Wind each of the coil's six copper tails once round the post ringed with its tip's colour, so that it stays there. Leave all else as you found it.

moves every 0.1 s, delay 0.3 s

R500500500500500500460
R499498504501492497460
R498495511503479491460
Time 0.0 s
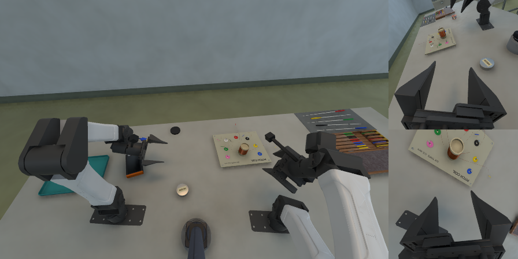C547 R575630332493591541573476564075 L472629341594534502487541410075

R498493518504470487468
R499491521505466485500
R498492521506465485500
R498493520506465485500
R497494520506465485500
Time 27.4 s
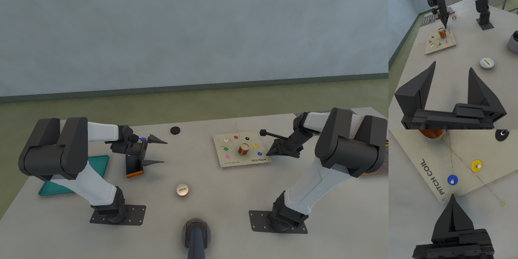C547 R592657357479598503527503596000 L472629341594534502487541410075

R521501505
hold
hold
hold
hold
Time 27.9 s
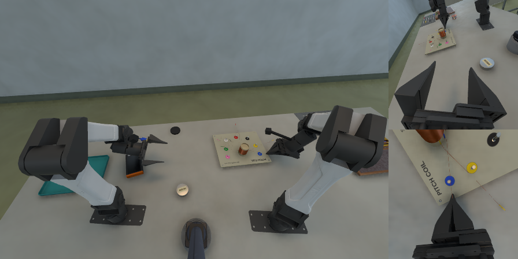C547 R592656358467594506527504596000 L472629341594534502487541410075

hold
hold
hold
hold
hold
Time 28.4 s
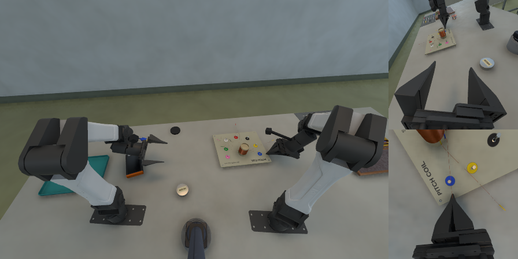C547 R592656358467594506527504596000 L472629341594534502487541410075

hold
hold
R509501499501501497500
R498501494500501500500
R495501491500500500500
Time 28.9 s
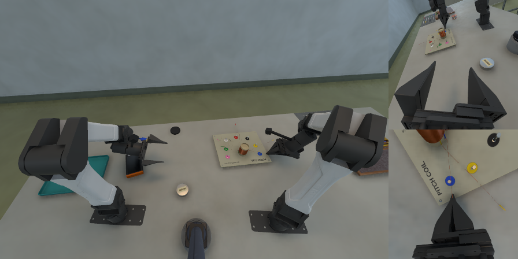C547 R592656358467594506527504596000 L472629341594534502487541410075

R494502490
R492502490
R491502489
R491502489
hold
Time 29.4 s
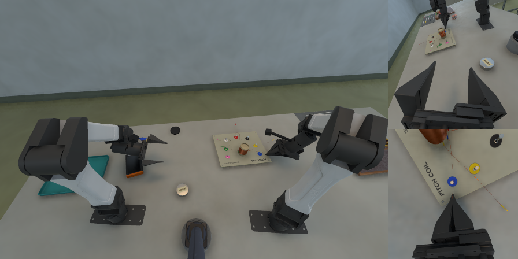C547 R590656357466594507527503596000 L472629341594534502487541410075

hold
hold
hold
hold
hold
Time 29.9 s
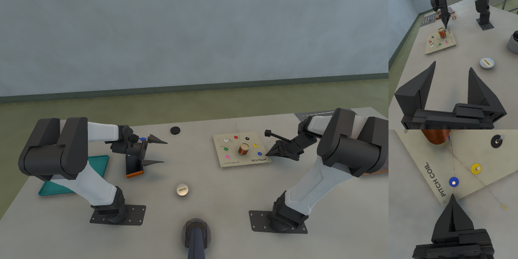C547 R590656356467594509527501596000 L472629341594534502487541410075

hold
hold
R495500493497500496500
R497499494497501492500
R495498493498501493500
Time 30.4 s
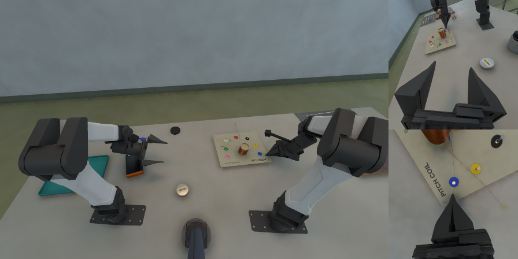C547 R590656356467594509527501596000 L472629341594534502487541410075

R494499494
R494499495
hold
hold
hold
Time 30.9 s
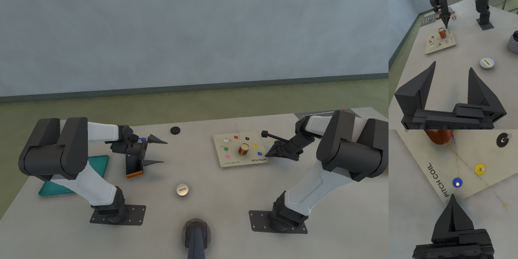C547 R588656355474596507528501596000 L472629341594534502487541410075

hold
hold
hold
hold
hold
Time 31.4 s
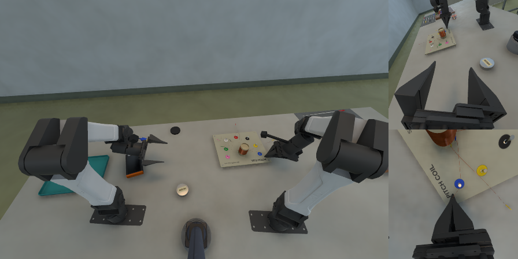C547 R588656354474596507528501596000 L472629341594534502487541410075

hold
hold
R499499500500500499528
hold
hold
